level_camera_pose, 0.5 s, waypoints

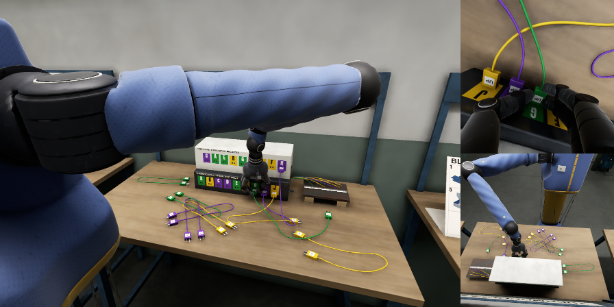R 106 616 1038, 3 97 25, -100 5 -5, 15, tips 0 -18 174, 15 19 177, -15 20 178. Base. Camera 667, -1 38 92, 100 2 0
R526654509503597525400505495015t500500500i500500500m500500500 B500500500

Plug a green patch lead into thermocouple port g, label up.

R526653510503597526400505495031t500490503i500508501m500507500
